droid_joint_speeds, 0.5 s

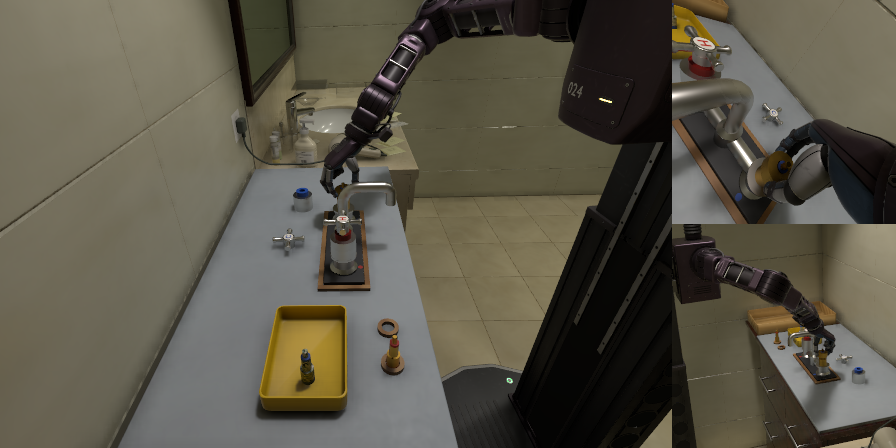R joints 83 70 -119 111 -138 34 -120, 439 -272 931, -10 4 -99, 98 17 -9, 33, tips 13 15 105, 21 61 106, 6 62 105, -8 36 47, -18 35 43. Torso joints 783. Base. Camera 504 477 1321, -5 -84 -54, -100 8 -3

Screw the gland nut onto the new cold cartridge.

[-0.30, 0.02, 0.17, 0.02, -0.62, -0.01, 0.46, 0.78, 0.001, 0.009, -0.003, -0.003, -0.008, -0.004, -0.002, -0.004, 0.000, 0.000, 0.000, 0.000, 0.000, 0.000, 0.000, 0.000, 0.000, 0.000, 0.000]
